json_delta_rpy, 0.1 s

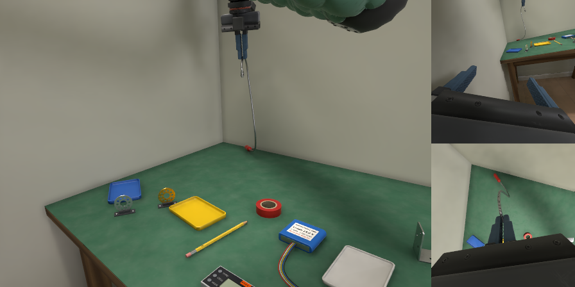R 829 -700 1177, 16 -9 -98, -47 -88 0, 5. L 408 172 909, 69 -72 -7, -68 -60 -43, 110. Camera -65 -431 1171, 94 -18 -29, -20 -98 -5

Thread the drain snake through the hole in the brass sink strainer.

{"right": {"position": {"x": -5.0, "y": 14.4, "z": -15.8}, "rotation": {"roll": 0.7, "pitch": 1.5, "yaw": 0.5}, "grip": 0.00}}
